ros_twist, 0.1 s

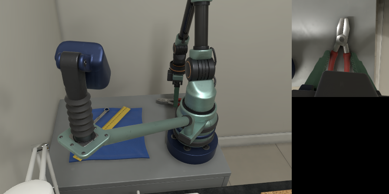R 168 -154 25, -7 6 -100, 52 -85 -9, 48. Camera -267 636 728, 47 -63 -61, -79 -62 3

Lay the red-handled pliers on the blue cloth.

twist: {linear: {x: 0.008, y: -0.007, z: 0.086}, angular: {x: 0.00, y: 0.00, z: 0.00}}
gripper: {position: 0.038}
